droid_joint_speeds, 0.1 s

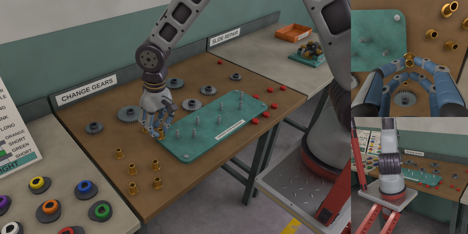R joints -35 31 114 1 34 -56, 674 295 76, 1 1 -100, -2 100 1, 13, tips 18 -14 147, 18 15 146, -18 8 144, -18 -7 144. Torso joints 451. Base. Camera 168 645 608, 60 -50 -62, -65 -76 0

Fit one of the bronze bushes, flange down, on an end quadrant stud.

[0.21, -0.18, 0.28, 0.00, -0.10, -0.21, 1.00, 0.000, 0.000, 0.000, 0.000, 0.000, 0.000, 0.000, 0.000, 0.000, 0.000, 0.000, 0.000, 0.000, 0.000, 0.000, 0.00]
